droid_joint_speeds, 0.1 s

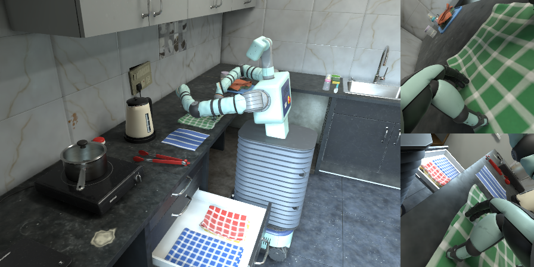R joints 87 57 -81 124 96 -49 8, 388 -28 834, 0 0 -100, 1 100 0, 66, tips 13 0 104, 18 79 106, 3 79 105. L joints 81 28 -56 68 115 -77 -21, 576 -32 833, 0 -1 -100, 0 100 -1, 66, tips 12 0 104, 17 -78 105, 3 -78 105. Torso joints 166. Base. Camera -236 1621 1597, 37 -82 -45, -91 -42 2

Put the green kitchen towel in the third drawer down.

[-0.01, -0.01, -0.01, 0.00, -0.02, 0.01, 0.00, 0.18, 0.000, 0.000, 0.000, 0.000, 0.000, 0.000, 0.000, 0.000, 0.000, 0.00, 0.00, 0.00, 0.00, 0.00, 0.00, 0.00, 0.17, 0.000, 0.000, 0.000, 0.008, 0.010, 0.002, 0.000, 0.010, 0.001, 0.000, 0.000, 0.000, 0.00]
